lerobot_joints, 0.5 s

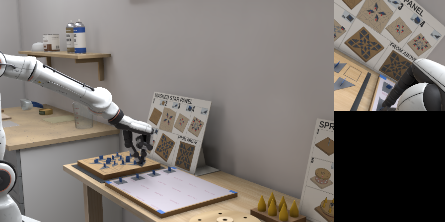R joints 15 -5 123 -29 23 24, 592 -156 81, 11 -5 -99, 89 -44 12, 0, tips 21 56 176, 24 74 178, 9 64 89, -14 60 80, -31 59 72. Torso joints 411. Base. Camera -714 -1311 563, 78 61 -17, 61 -79 -3
{"j1.pos": 15.4, "j2.pos": -4.9, "j3.pos": 123.3, "j4.pos": -28.6, "j5.pos": 22.6, "j6.pos": 24.3, "grip.pos": 0, "thumb_x.pos": 21.5, "thumb_y.pos": 56.4, "thumb_z.pos": 176.4, "index_x.pos": 23.5, "index_y.pos": 73.5, "index_z.pos": 178.4, "middle_x.pos": 9.1, "middle_y.pos": 63.8, "middle_z.pos": 89.4, "ring_x.pos": -14.1, "ring_y.pos": 60.0, "ring_z.pos": 79.8, "little_x.pos": -30.8, "little_y.pos": 59.3, "little_z.pos": 72.4, "t1.pos": 411.2, "forward.pos": 0.0, "left.pos": 0.0, "turn_left.pos": 0.0}

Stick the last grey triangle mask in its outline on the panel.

{"j1.pos": 0.2, "j2.pos": -6.6, "j3.pos": 126.5, "j4.pos": -50.4, "j5.pos": 30.0, "j6.pos": 52.2, "grip.pos": 0, "thumb_x.pos": 22.4, "thumb_y.pos": 66.4, "thumb_z.pos": 173.4, "index_x.pos": 25.3, "index_y.pos": 64.8, "index_z.pos": 175.1, "middle_x.pos": 9.1, "middle_y.pos": 63.9, "middle_z.pos": 89.2, "ring_x.pos": -14.3, "ring_y.pos": 60.4, "ring_z.pos": 79.3, "little_x.pos": -30.1, "little_y.pos": 59.0, "little_z.pos": 72.9, "t1.pos": 411.3, "forward.pos": 0.0, "left.pos": 0.0, "turn_left.pos": 0.0}
